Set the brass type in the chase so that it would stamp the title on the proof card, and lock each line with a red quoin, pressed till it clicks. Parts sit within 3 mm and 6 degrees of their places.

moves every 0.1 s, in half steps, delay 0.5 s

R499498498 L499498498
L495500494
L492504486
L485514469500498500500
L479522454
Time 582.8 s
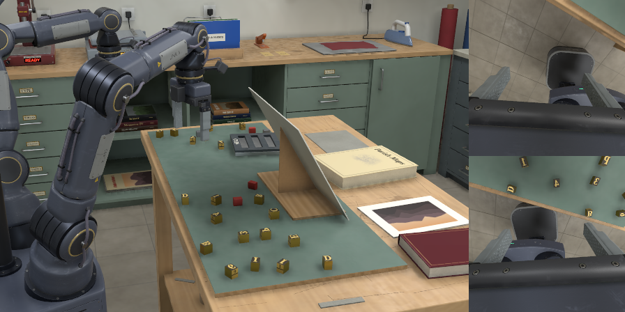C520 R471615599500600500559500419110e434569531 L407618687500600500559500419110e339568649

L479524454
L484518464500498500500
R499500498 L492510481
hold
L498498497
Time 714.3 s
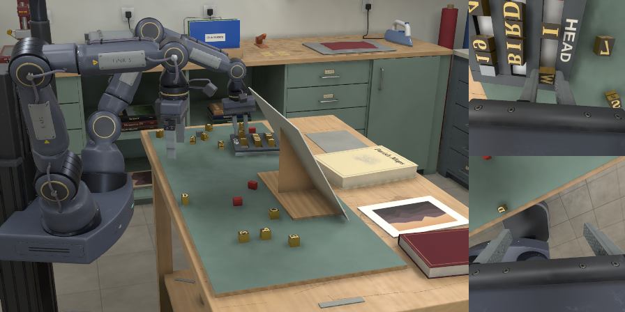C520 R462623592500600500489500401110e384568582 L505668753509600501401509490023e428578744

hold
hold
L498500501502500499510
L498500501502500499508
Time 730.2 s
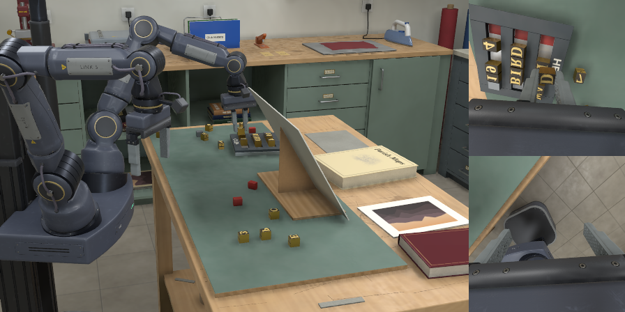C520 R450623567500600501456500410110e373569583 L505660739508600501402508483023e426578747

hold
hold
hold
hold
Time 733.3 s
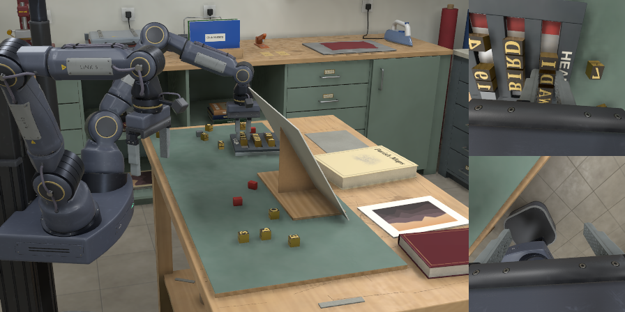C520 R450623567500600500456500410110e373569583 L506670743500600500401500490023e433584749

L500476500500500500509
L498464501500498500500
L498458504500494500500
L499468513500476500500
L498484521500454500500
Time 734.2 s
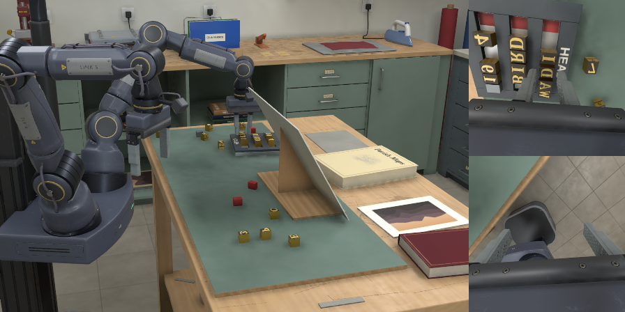C520 R450623567500600500456500410110e373569583 L506664743499600500401500488031e431582748

L499502526500448500500
L499500513502472499500
hold
L497498500500498500500
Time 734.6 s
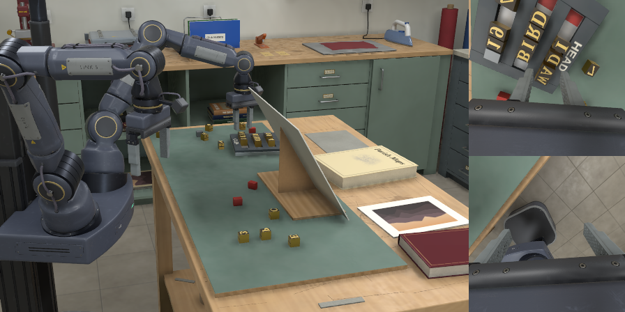C520 R450623567500600500456500410110e373569583 L506661749499600500416499446040e431582747

hold
hold
L500498507
L504496512
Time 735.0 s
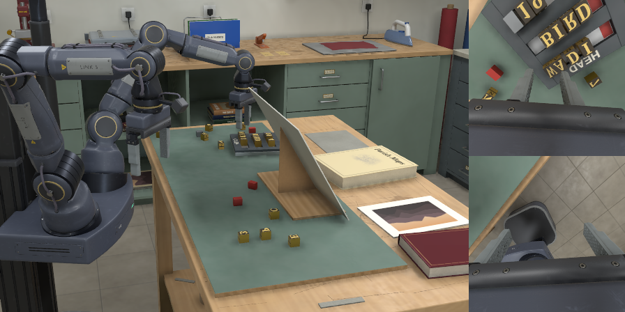C520 R450623567500600500456500410110e373569583 L507662755500600500443500418040e432582747

L504496509
L501498504
hold
hold
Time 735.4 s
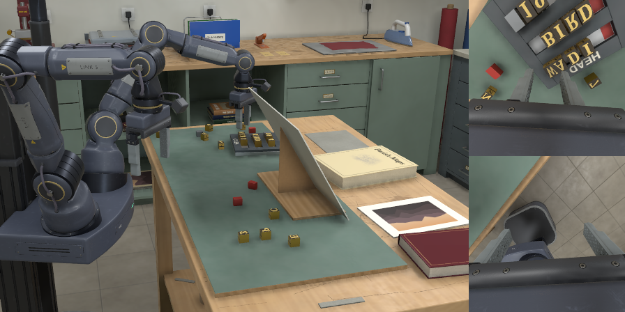C520 R450623567500600500456500410110e373569583 L507662755500600500444500417040e432582747

L497496507500494500500
L500496520500484500500
L497494551500464500500
L497494581500442500500
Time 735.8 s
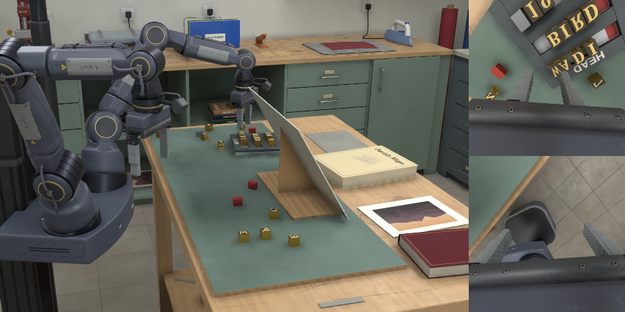C520 R450623567500600500456500410110e373569583 L507662757500600500444500417040e432583748

L497496606500424500500
L497500616500416500500
L495506610502422499500
L496510587502438499500
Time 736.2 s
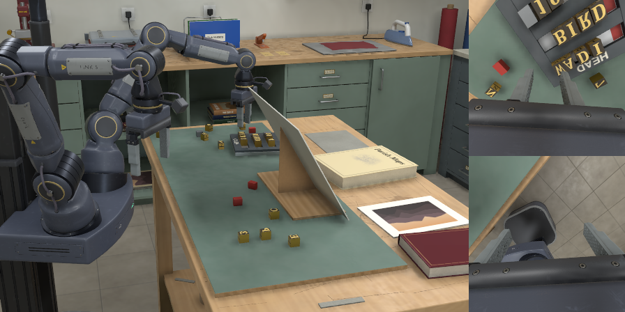C520 R449623567500600500456500410110e373569583 L507661760500600500451500413040e432583748

L497520554502460499500
L497532527500480500500
L497542507500494500500
L498546501
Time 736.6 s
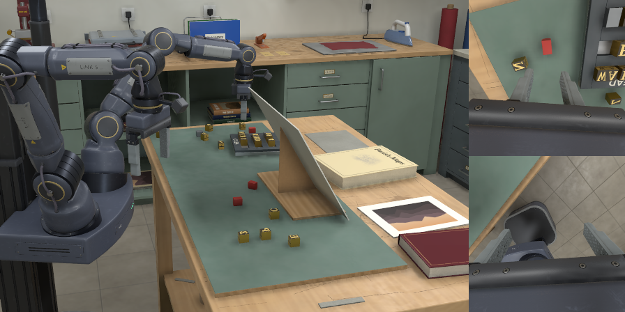C520 R450623567500600500456500410110e373569583 L507661781500600499503499400040e436587751

L499536498
L499522498
hold
hold
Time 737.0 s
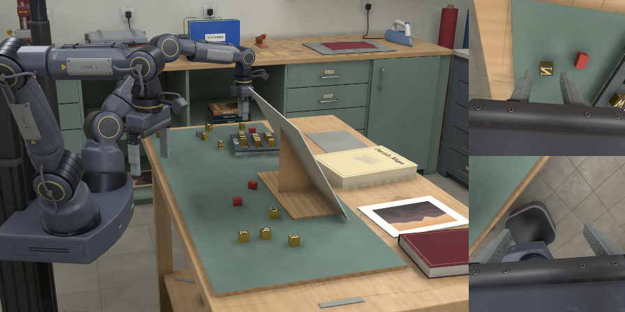C520 R450623567500600500456500410110e373569583 L507666792500600500528500404040e439593755

hold
L494498499500498500500
L490498497500496500500
L490498497502496499500
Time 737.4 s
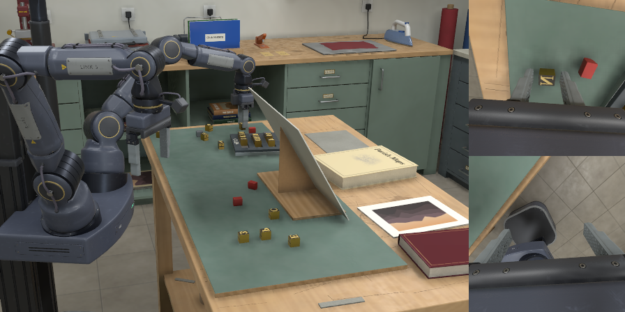C520 R450623567500600500456500410110e373569583 L507673792500600500528500404040e441594756

L496498498502498499460
hold
L497498500
hold
hold
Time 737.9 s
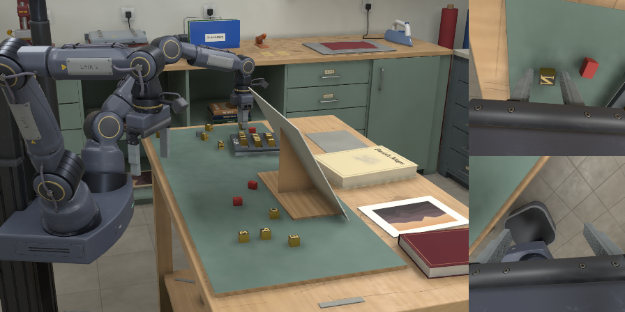C520 R450623567500600500456500410110e373569583 L507673791500600500529500404040e440594756

hold
L499494498
L499484498
L499468498
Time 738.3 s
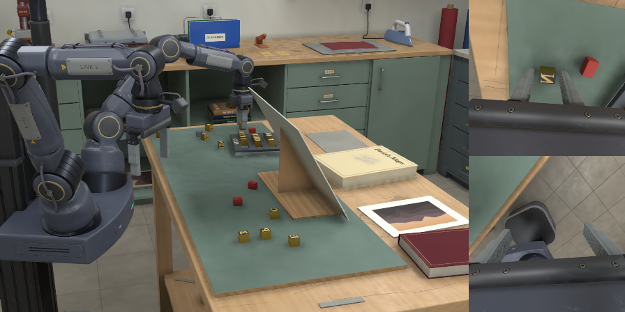C520 R450623567500600500456500410110e373569583 L506673791500600500530500405032e440593756

L499448498
L500436493500496500500
L499444471497482500500
L499460444497464500500
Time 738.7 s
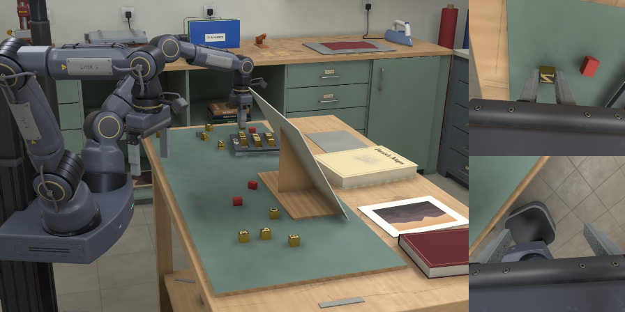C520 R450623567500600500456500410110e373569583 L506673791500600500530500405023e439593756

L502474407496442498500
L504482379496424498500e474456460
L503490364495414496500
L503494360496410495500
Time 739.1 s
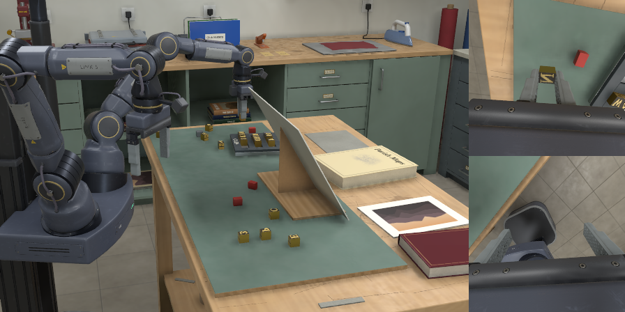C520 R450623567500600500456500410110e373569583 L506663790500600500532500405023e438591754

L503500360496408495500
L503502367496412495500
L502506380498420494500
L501508403499434496500
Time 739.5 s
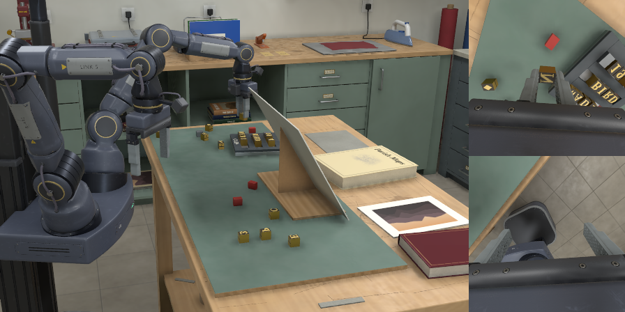C520 R450623567500600500456500410110e373568583 L507658770502600498569497428023e434583747

L500510438499458496500
L499512471499480498500
L499514491499492498500
L499514498
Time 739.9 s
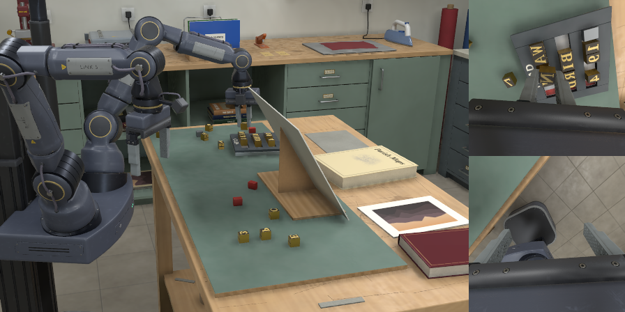C520 R450623567500600500456500410110e373568583 L507659742507600499598493483023e430576738

hold
hold
hold
L498508501501500502500
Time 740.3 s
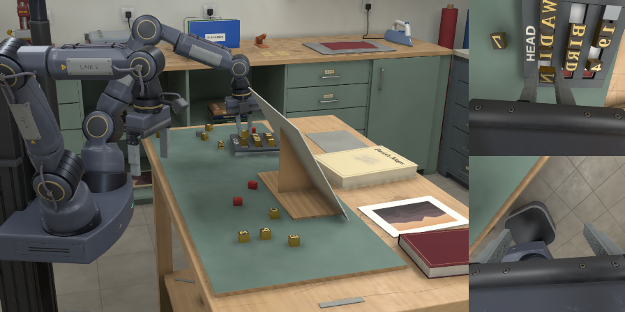C520 R450623567500600500456500410110e373568583 L508661731509600501599491509023e429574732

L498518501
L498522501
L497516500
L493510500
L493508500
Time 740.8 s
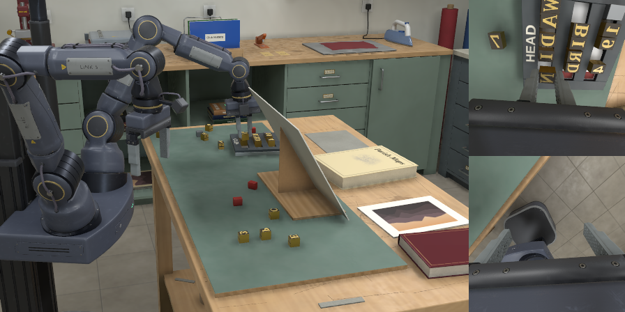C520 R449623567500600500456500410110e373568583 L508663731509600501599491510023e430575732

L496506501500500503500
L498506504499500508500
L498506511499500513500
L497506517499500513500
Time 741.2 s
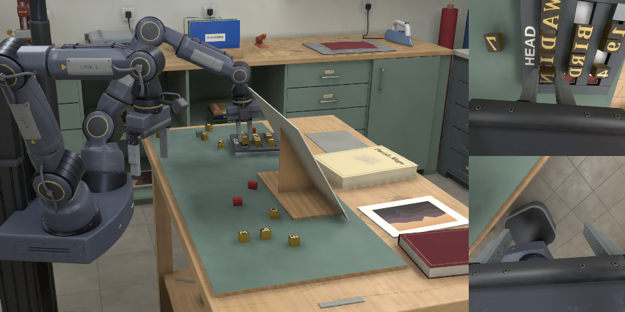C520 R450623567500600500456500410110e373568583 L508667731508600501599492510023e432575732

L497504520
L497502520
L498498511500500500500
L498498504
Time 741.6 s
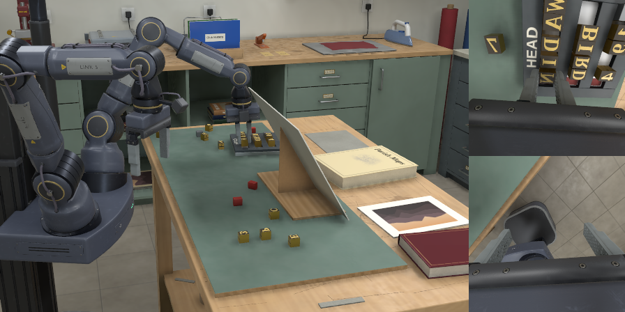C520 R449623567500600500456500410110e373568583 L507668731506600501599494510023e433576732

hold
hold
L498498501500500500510
L498498501500500500508
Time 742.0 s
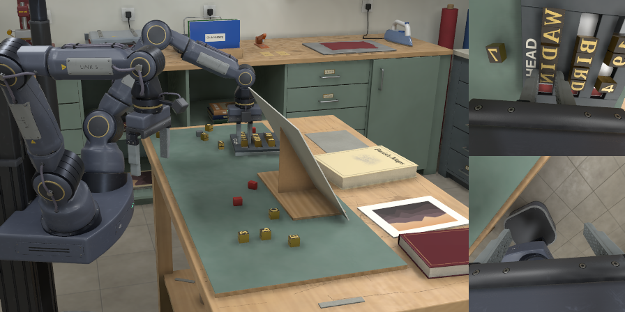C520 R450623567500600500456500410110e373568583 L507670735500600501600500510023e436578733

hold
hold
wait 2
L499496498
L499486498
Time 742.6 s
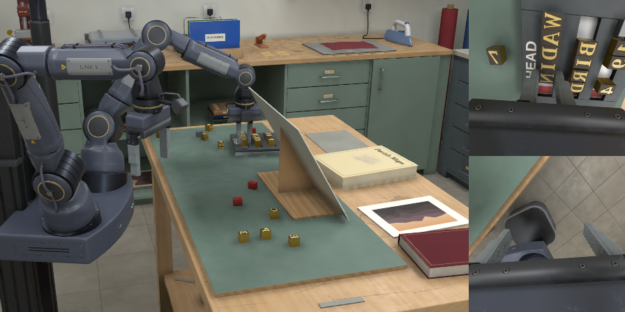C520 R450623567500600500456500410110e373568583 L507670735499600501600501510023e436578733

L497474500500500500509
L492462503500498500500
L483460507500494500500
L454466518500482500500
L423478531500470500500
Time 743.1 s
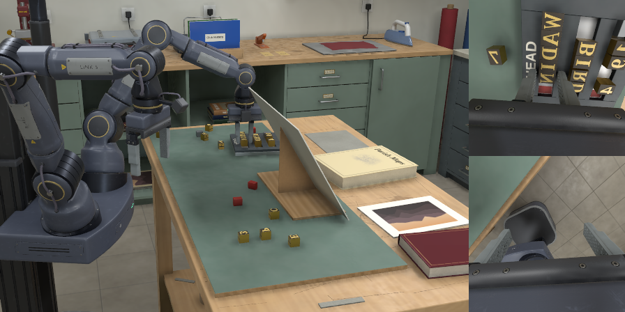C520 R450623567500600500456500410110e373568583 L507669735499600501600501510031e436578733

L397486545500460500500
L381488551500454500500
L374490554500452500500
L371494553500450500500
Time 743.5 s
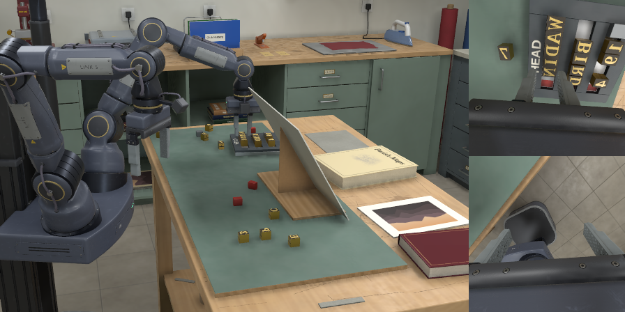C520 R450624567500600500456500410110e373568583 L505662736500600501599500513035e433576733

L371498553500450500500
L372500555498450501500
L374504554498450501500
L371508553501450502500
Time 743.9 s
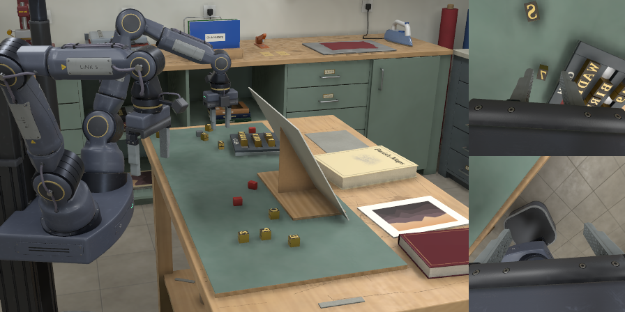C520 R449623567500600501456500410110e373568583 L483659746500600501591500541040e415570737

L380510549501454502500
L396512543500460500500
L427520533500470500500
L461528518501484502500
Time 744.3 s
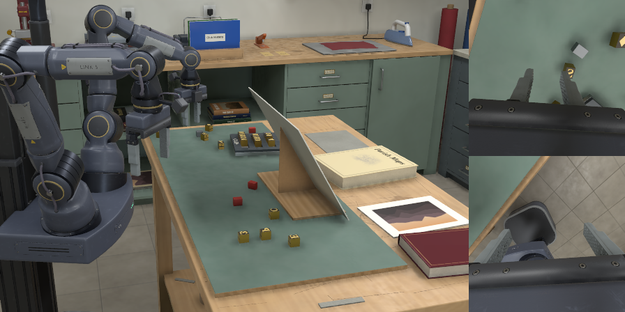C520 R449623567500600501456500410110e373568583 L458659757500600500571500570040e391568740

L485542506
L494550502
L498542501
L500526500500500500500
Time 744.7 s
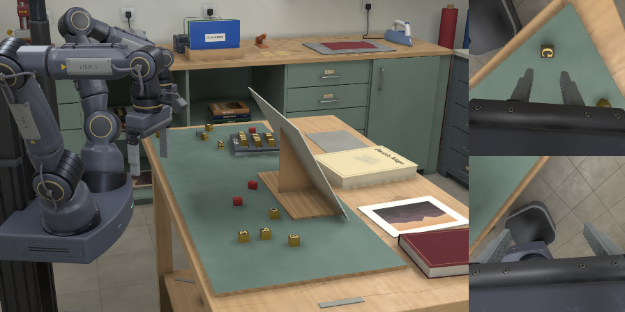C520 R449623567500600501456500410110e373568583 L435662767501600500546500589040e372570737

hold
L500502500
hold
hold
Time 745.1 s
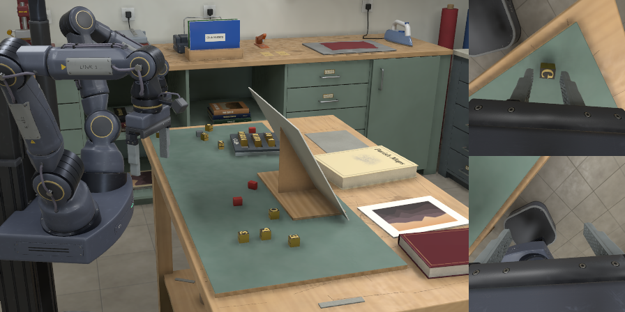C520 R449623567500600500456500410110e373568583 L431671768500600500542500591040e374569736

hold
hold
hold
L500500500
hold
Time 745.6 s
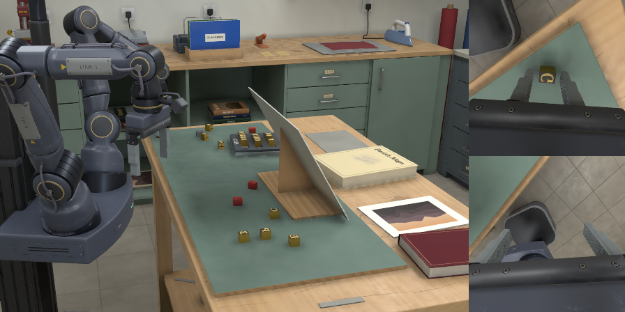C520 R449623567500600500456500410110e373568583 L432673768500600500542500591040e377569737

hold
hold
L499500498500500500460
hold
hold
L498500501
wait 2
L498492501
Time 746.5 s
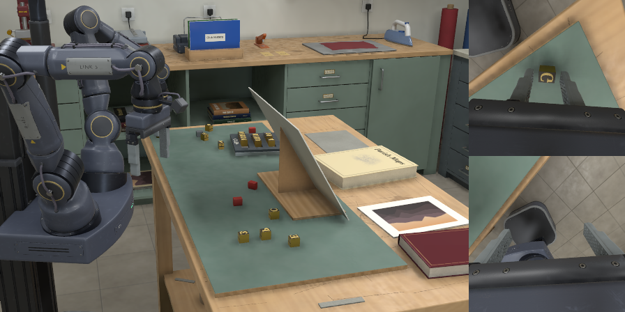C520 R449623567500600500456500410110e373568583 L432673768500600500542500591040e377569737

L498480501
L500460500
L500444497
L513440493500504500500
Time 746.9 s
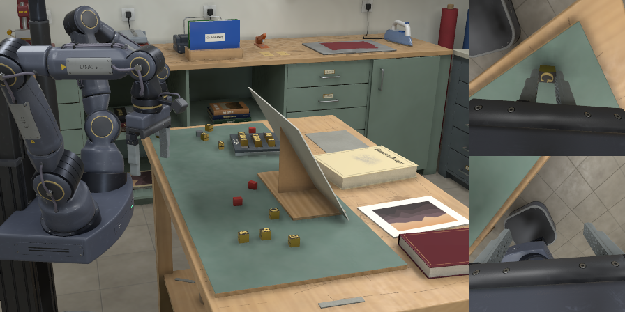C520 R449623567500600500456500410110e373568583 L432673768500600500542500591023e377569737

L531452485500512500500
L561468471502524499500
L589480456503536498500
L609488446503542498500
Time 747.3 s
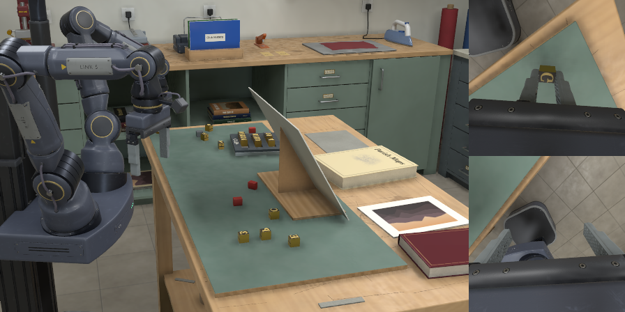C520 R449623567500600500456500410110e373568583 L432668768500600500542500591023e374569736

L618490442502546496500
L620492441502548496500
L620494441502548496500
L622498440502548496500
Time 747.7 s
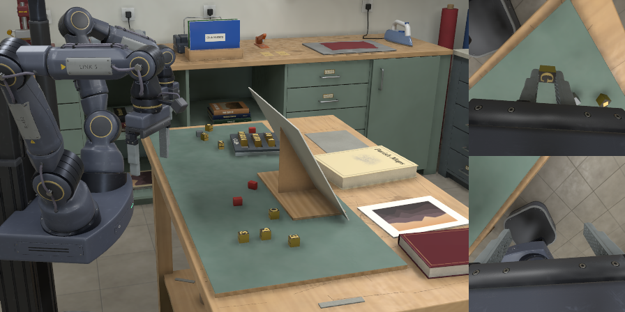C520 R449623567500600500456500410110e373568583 L441659764500600501552499585023e372570737

L622502440501546494500
L622504440501548494500
L618506442501548494500
L609510446501544494500
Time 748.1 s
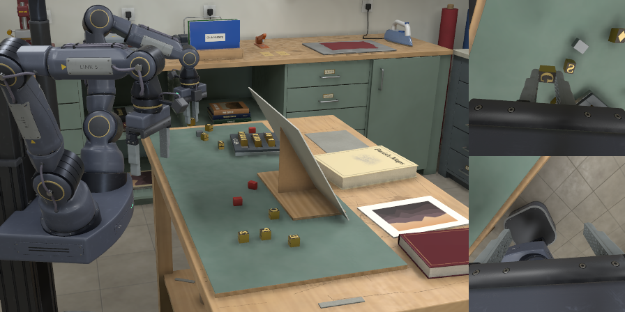C520 R449623567500600500456500410110e373568583 L465657752502600503577496563023e389568740

L594510452499536496500
L565510468500526497500
L536512484500514497500
L512512496500506497500
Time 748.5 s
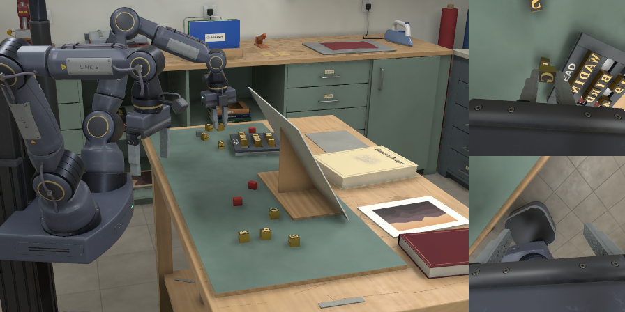C520 R450624567500600500456500410110e373568583 L490658739506600502594494534023e411569737

L500512500
L498510501
hold
hold
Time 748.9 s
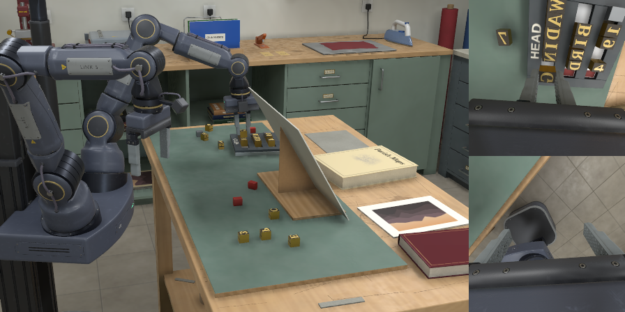C520 R450624567500600500456500410110e373568583 L507660730508600501599492511023e428574733

hold
hold
hold
hold
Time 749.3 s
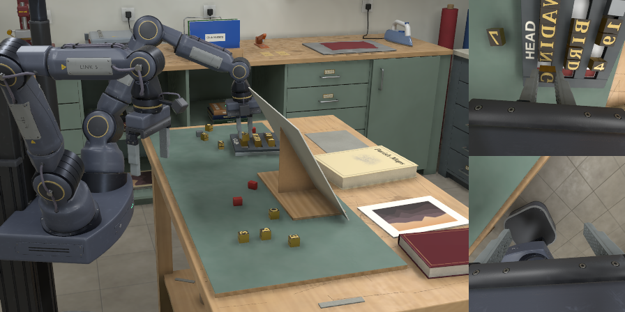C520 R449623567500600500456500410110e373568583 L508663730509600501599491510023e430575733

hold
L497506500
L496516498
L496520498
L497516500
L493512500
L493508500
L496504501501500504500
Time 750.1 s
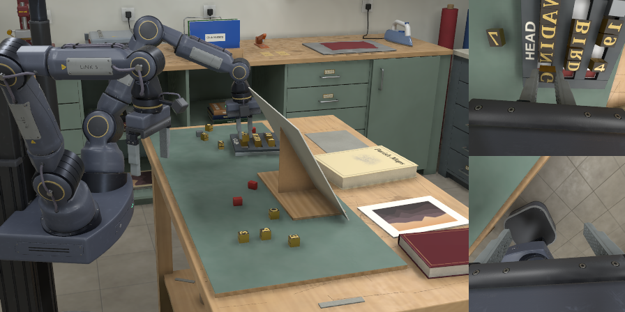C520 R449623567500600500456500410110e373568583 L508664730509600501599491510023e430575733

L498506504500500510500
L497508507498500514500
L497508507498500511500
L498502504499500508500
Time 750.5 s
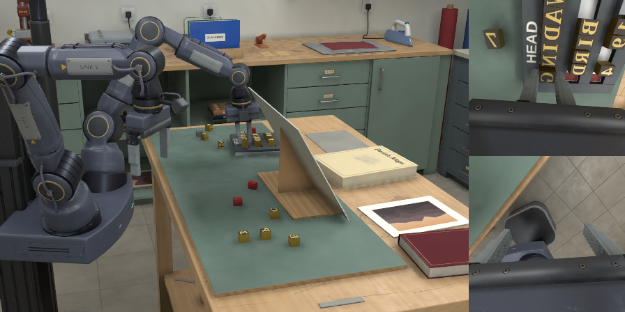C520 R450623567500600500456500410110e373568583 L507668729509600501599491510023e431576733

L497500502500500503500
hold
hold
L498498501500500500510
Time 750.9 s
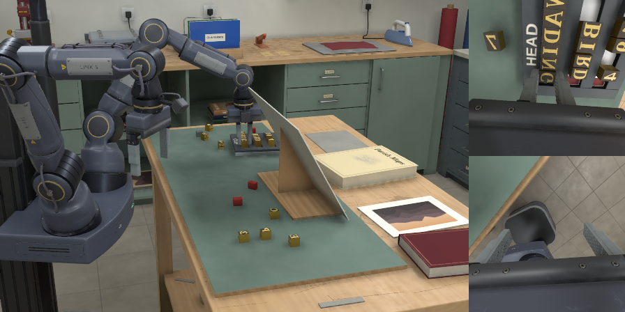C520 R450624567500600500456500410110e373568583 L507669730502600500599498510023e434577733

L498498501500500500508
hold
hold
hold
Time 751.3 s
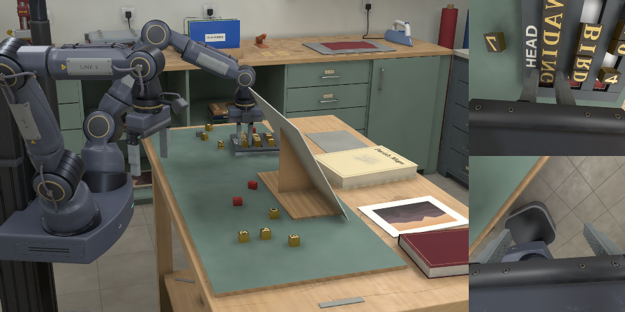C520 R449624567500600500456500410110e373568583 L507670730500600500600500510023e436578733

hold
hold
L498488501
L498474501500500500509
L495462504500502500500
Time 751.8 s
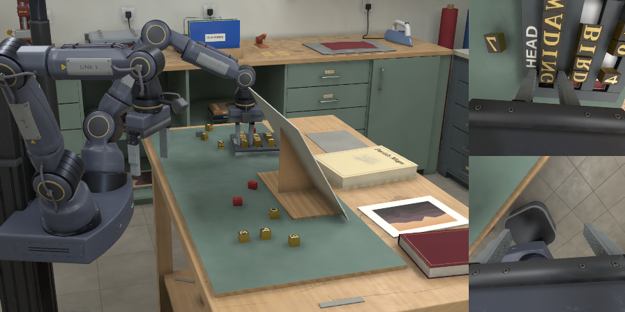C520 R449623567500600500456500410110e373568583 L507670731500600500600500510031e436578733

L491458511500506500500
L477468536500516500500
L461480565500528500500
L445488594500538500500
L438490609500546500500
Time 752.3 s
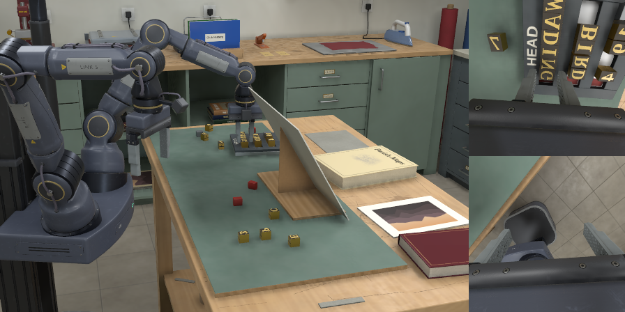C520 R450623567500600500456500410110e373568583 L507666731500600500600500510031e435578733

L429492617500550500500
L430496615500550500500
L431502616500550500500
L434506614501550502500
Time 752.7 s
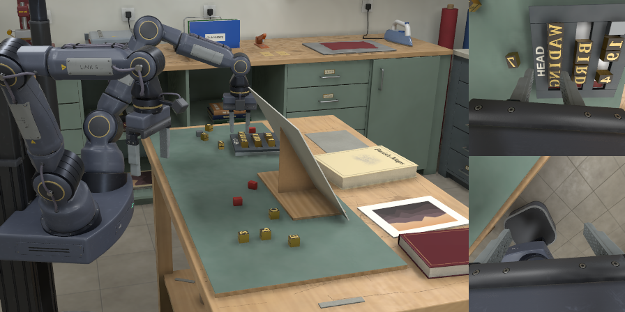C520 R449624567500600501456500410110e373568583 L502661740500600500600500496040e429575736

L440508605501546502500
L445510591500542500500
L462520560502528499500
L479530532502514499500
